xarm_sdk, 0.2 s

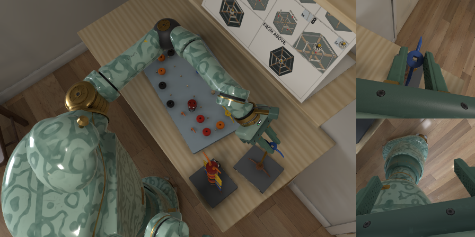R 282 -160 292, 0 0 -100, 0 -100 0, 110. L 582 67 281, 51 -49 -71, -69 -73 1, 25. Base. Camera 380 -198 1187, -6 40 -92, 99 -10 -11
right.set_servo_cartesian([282.0, -159.8, 292.4, 179.8, 0.1, 0.0])
right.set_gripper_position(850)
left.set_servo_cartesian([582.3, 66.8, 281.4, 179.3, -45.0, -42.8])
left.set_gripper_position(190)
base.move(0.0, 0.0, 0.0)

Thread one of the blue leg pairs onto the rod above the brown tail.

right.set_servo_cartesian([281.8, -159.4, 292.8, 179.9, 0.1, 0.0])
left.set_servo_cartesian([594.9, 55.5, 266.8, 179.5, -45.4, -42.9])
left.set_gripper_position(114)
base.move(0.0, 0.1, 0.0)
